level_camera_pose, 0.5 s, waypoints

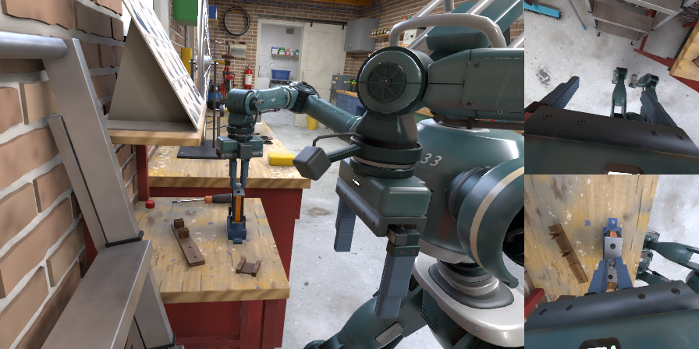R -43 300 816, 0 100 0, 91 0 41, 16. L 129 217 327, 0 100 0, -13 0 99, 110. Base. Camera 444, 2 32 95, 100 -6 0
R489575454500600500591500541016 L532554332500600500487500599110 B500500500

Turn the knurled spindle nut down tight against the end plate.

R489575454500600500599500488031
